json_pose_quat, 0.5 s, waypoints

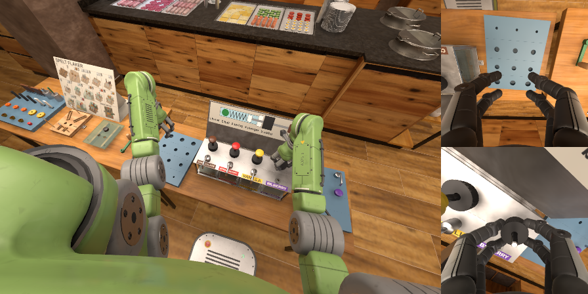R 510 -144 174, 0 0 -100, 55 -84 0, 29, tips 19 -22 146, 18 23 145, -18 22 145, -18 -22 146. L 487 415 230, 0 0 -100, 4 100 0, 44, tips 18 30 146, 18 -30 147, -18 -30 147, -18 30 147. Base. Camera 101 21 837, 52 16 -84, 28 -96 0
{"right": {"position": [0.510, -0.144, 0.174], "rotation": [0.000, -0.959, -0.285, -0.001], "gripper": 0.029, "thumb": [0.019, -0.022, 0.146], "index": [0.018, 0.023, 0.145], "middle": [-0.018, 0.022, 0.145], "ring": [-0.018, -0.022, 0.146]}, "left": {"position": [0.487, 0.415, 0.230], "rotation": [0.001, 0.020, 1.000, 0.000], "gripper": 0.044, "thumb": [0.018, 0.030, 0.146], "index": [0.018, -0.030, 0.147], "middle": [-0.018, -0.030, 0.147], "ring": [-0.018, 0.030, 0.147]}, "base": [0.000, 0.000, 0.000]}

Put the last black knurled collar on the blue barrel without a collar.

{"right": {"position": [0.510, -0.144, 0.164], "rotation": [0.000, -0.944, -0.330, 0.001], "gripper": 0.014, "thumb": [0.018, -0.011, 0.143], "index": [0.019, 0.006, 0.140], "middle": [-0.017, 0.007, 0.141], "ring": [-0.017, -0.006, 0.139]}, "left": {"position": [0.486, 0.415, 0.230], "ring": [-0.018, 0.030, 0.146]}}
